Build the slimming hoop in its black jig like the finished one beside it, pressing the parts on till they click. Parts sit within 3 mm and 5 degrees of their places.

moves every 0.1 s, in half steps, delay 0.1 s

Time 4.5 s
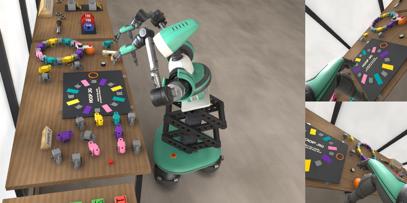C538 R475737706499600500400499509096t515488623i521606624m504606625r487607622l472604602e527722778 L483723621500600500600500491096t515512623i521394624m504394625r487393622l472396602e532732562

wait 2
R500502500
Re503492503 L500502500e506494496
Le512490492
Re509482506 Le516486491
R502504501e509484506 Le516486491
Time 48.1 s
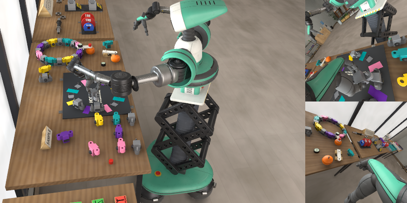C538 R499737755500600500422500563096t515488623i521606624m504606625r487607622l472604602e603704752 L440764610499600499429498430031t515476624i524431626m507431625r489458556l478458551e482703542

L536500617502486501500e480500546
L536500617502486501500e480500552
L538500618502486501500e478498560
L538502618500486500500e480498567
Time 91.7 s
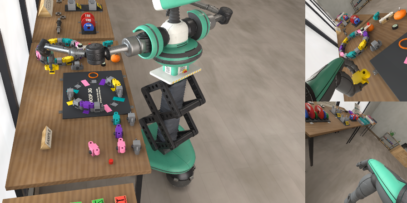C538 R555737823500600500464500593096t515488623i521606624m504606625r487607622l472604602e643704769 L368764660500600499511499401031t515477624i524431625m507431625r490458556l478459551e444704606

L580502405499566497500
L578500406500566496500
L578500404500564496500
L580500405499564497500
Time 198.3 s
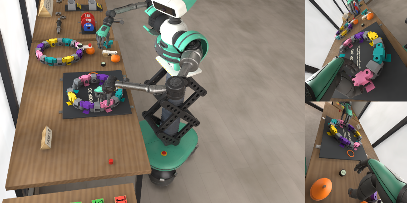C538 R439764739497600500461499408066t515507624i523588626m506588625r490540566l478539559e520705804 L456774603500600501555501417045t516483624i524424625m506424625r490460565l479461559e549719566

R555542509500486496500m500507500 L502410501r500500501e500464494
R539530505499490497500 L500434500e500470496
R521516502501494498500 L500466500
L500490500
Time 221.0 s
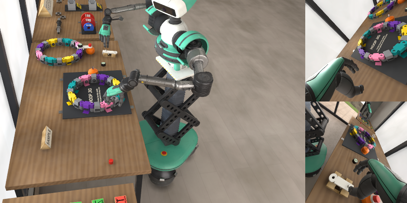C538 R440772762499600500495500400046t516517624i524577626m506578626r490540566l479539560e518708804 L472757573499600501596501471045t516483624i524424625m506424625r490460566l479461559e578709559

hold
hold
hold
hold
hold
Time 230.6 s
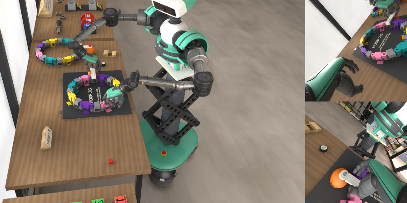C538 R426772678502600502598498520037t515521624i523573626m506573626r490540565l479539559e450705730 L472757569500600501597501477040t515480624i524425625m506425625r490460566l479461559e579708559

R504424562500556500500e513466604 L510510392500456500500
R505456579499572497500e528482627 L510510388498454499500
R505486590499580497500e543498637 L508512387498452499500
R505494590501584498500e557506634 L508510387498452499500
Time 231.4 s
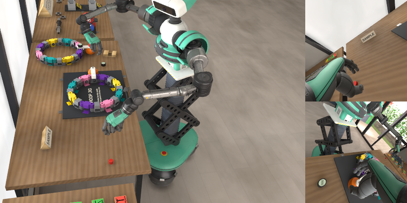C538 R428757708502600499571498429037t515521624i523573626m506573626r490540566l479539560e468700778 L476762523500600501591500541042t515482624i524425625m506425625r490460566l479461559e577709559

R504500588501582498500 L505538405498460499500
R504500588501584498500 L504564429498470499500
R504500588500584500500e616520556 L503572460498482499500
R506500588500582500500e616522543 L500560485e483514506
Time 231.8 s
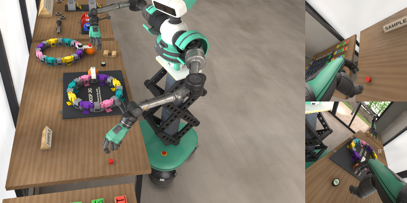C538 R429757727502600498517497402037t515521624i523573626m506573626r490540566l479539560e490704796 L477770502500600501576499565042t515482624i524425625m506425625r490460566l479461559e568712560

R506500588501582498500e612520531 L499536497
R504500588501582498500e608512521 L500510500
R504502589503582499500 L501504503
R504500588503582499500
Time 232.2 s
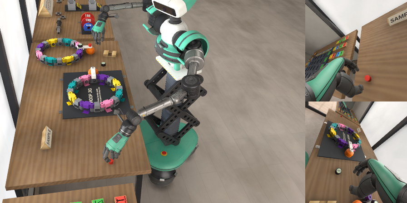C538 R430757745500600497458497409037t515521624i523573626m506573626r490540566l479539560e514708803 L477779500500600501574499567042t515482624i524425625m506425625r490460566l479461559e566715561

R503498585503582499500e579484501
R505500581501580498500e570488497
R505500569500566500500
R503502553501550498500
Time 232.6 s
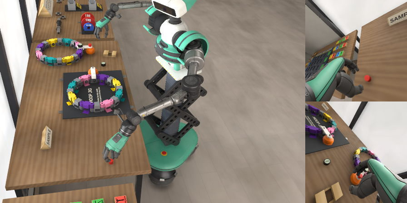C538 R431757764499600498414498449037t515521624i523573626m506573626r490540566l479539560e531705804 L477778500500600500574500567042t515482624i524425625m506425625r490460566l479461559e566714561

R499500530501528498500
R498500510
R501500503502502501500
R502500501
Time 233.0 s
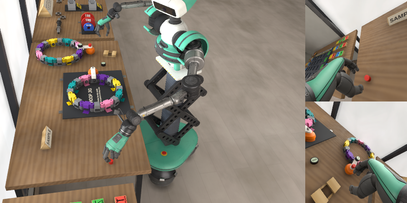C538 R431757771499600498404498471037t515521624i523573626m506573626r490540566l479539560e535703803 L477779500500600500574499567042t515482624i524425625m506425625r490460566l479461559e566715561

hold
L500500500
L495514507
L492530516
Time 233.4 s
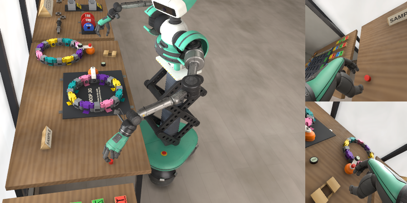C538 R431757771499600498404498471037t515521624i523573626m506573626r490540566l479539560e536703803 L477779501500600500574500567042t515482624i524425625m506425625r490460566l479461559e565715561

L491538518
L494536515
L497534507
L499534504
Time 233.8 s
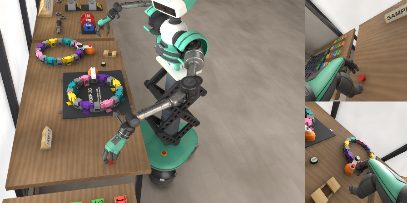C538 R431757771499600498404498471037t515521624i523573626m506573626r490540566l479539560e536703803 L476786504500600500574499567042t515482624i524425625m506425625r490460566l479461559e565717561

L500524500
hold
hold
Lt500499500i500502500m500501500
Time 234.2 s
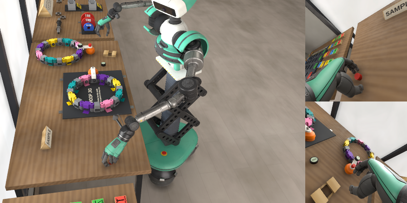C538 R431757771499600498404498471037t515521624i523573626m506573626r490540566l479539560e536703803 L475790504500600500574499567042t515482624i524425625m506425625r490460566l479461559e563719562

Lt500495500i500505500m500505500
Li500505500
Lt500495500i500505500m500505500
Lt500496500i500505500m500505500
Lt500496500i500505500m500505500
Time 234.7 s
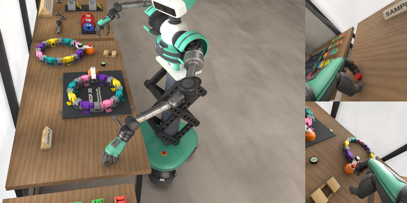C538 R431757771499600498404498471037t515521624i523573626m506573626r490540566l479539560e536703803 L475790504500600500574499567032t515477624i524431625m506430625r490460566l479461559e563719562

Lt500496500i500505500m500505500
Lt500496500i500505500m500505500
Lt500495500i500505500m500505500
Lt500495500i500506500m500505500
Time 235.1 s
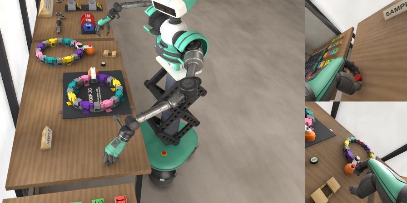C538 R431757771499600498404498471037t515521624i523573626m506573626r490540566l479539560e536703803 L475790504500600500574499567021t515472624i524437626m506436625r490460566l479461559e563719562

Lt500500499i500501500m500505500
Lt500501500m500502500
Lt501492498i499504499m500501499r500500499
Lt501486497i499507498m500503498r500500497l500500498
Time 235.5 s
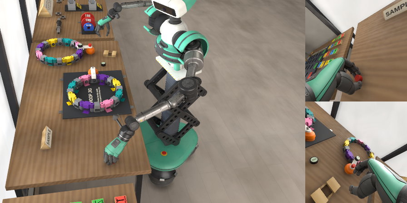C538 R431757771499600498404498471037t515521624i523573626m506573626r490540566l479539560e536703803 L475790504500600500574499567017t515472624i524439626m506441626r490460566l479461559e563719562

Lt501488497i499506498l501500497
Lt501488497i499507498m500505498r500500497
Lr500500497l501499497
Lr500500497
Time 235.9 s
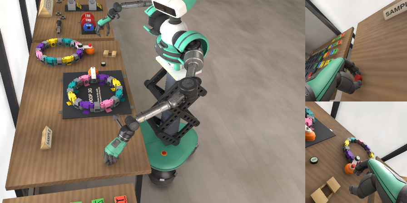C538 R431757771499600498404498471037t515521624i523573626m506573626r490540566l479539560e536703803 L475790504500600500574499567014t515469624i524440626m506441625r490460563l479461557e563719562

Lt501488497r500500497l500500498
L500498500i498508497r500499497l500500498
L500480500t501487496l500499498
L500454500r500499498l500499498
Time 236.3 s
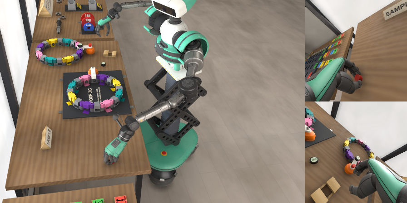C538 R431757771499600498404498471037t515521624i523573626m506573626r490540566l479539560e536703803 L475790504501600500574499567014t515469624i524440626m506441625r490459559l479460553e564718562

L499420504m500505497r500499498
L499394508499502502500t502486496l500499499e523458490
L491396535499510502500t502485496i499509497m499506497r499499499l500499499
L482414568500518500500r499499499
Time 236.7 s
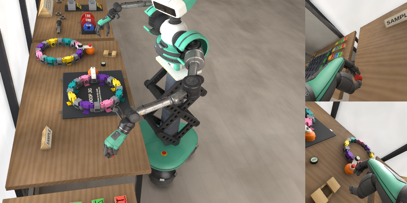C538 R431757771499600498404498471037t515521624i523573626m506573626r490540566l479539560e536703803 L475775505500600500574500567014t515469624i524440626m507441625r490458557l478459552e567713560

L472450599501524498500t502484495r500499499
L466478614500528500500i498509497r500499499
L465498622500532500500
L467500622500532500500
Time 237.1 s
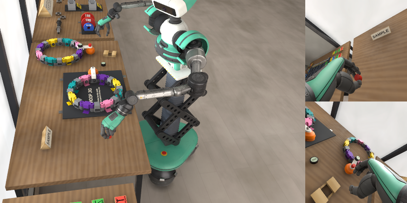C538 R431757771499600498404498471037t515521624i523573626m506573626r490540566l479539560e536703803 L470763523499600499584501554013t515468624i524440626m505441625r490457556l478458551e572710559

L466500624502532501500e494498500
L464500624502532501500e483498500
L465498622502530501500e476502501
L465498622502530501500e469506503
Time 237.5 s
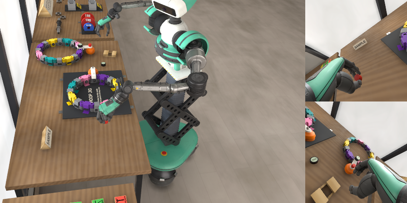C538 R431757771499600498404498471037t515521624i523573626m506573626r490540566l479539560e536703803 L463763549499600499594501533013t515468624i524440626m505441625r490457556l478458551e571710559

L465500622500532500500e462506504
L465500622500532500500
L465498622502530501500
L467500622502530501500
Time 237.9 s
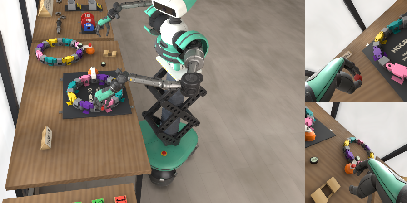C538 R431757771499600499404498471037t515521624i523573626m506573626r490540566l479539560e536703803 L455763575499600499599501511013t515468624i524440626m505441625r490457556l478458551e563711560

L465498622502530501500
L465498622500532500500e436504520
L465500622500532500500e432502525
L465498622502530501500e430504531
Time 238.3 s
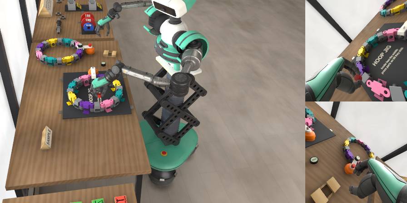C538 R431757771499600499404498471037t515521624i523573626m506573626r490540566l479539560e536703803 L448763601499600500599501488013t515468624i524440626m505441625r490457556l478458551e551713564

L467500622502530501500e430508537
L468498621501530503500t501486496i498510497e430506541
L468500621499532502500
L467500622500532500500
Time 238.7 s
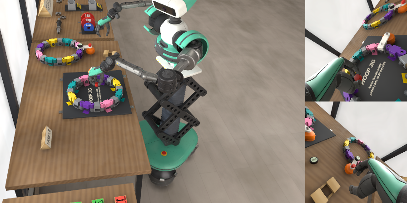C538 R431757771499600499404498471037t515521624i523573626m506573626r490540566l479539560e536703803 L441763627498600501594502466013t515468624i524440626m505441625r490457556l478458551e535714572

L465498622502530501500
L465498622502530501500
L468498621501530503500e435500578
L467498622501530503500e439496585
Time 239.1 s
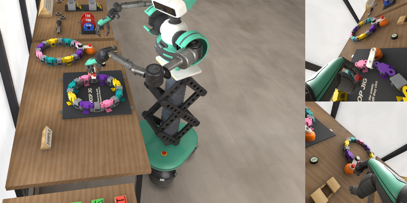C538 R431757771499600499404498471037t515521624i523573626m506573626r490540566l479539560e536703803 L433763653499600502584502446013t515468624i524441626m505441625r490457556l478458551e520716585

L466498620501530503500
L469500617502530501500e450498601
L476508594502524501500e463488584
L481516564501516503500e478492562
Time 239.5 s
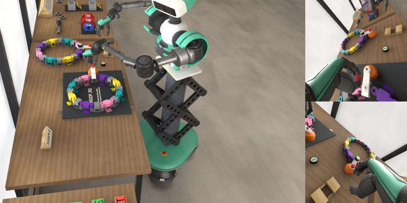C538 R431757771499600499404498471037t515521624i523573626m506573626r490540566l479539560e536703803 L427763679499600503570502428013t515468624i524441626m505441625r490457556l478458551e507716605

L490516531
hold
L499502497500500500500
hold
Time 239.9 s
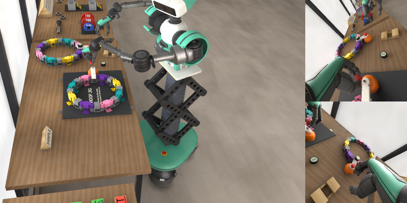C538 R431757771499600498404498471037t515521624i523573626m506573626r490540566l479539560e536703803 L424765688499600503564503423013t515468624i524441626m505441625r490457556l478458551e504715614

hold
hold
hold
L505500498i498510496m501505498
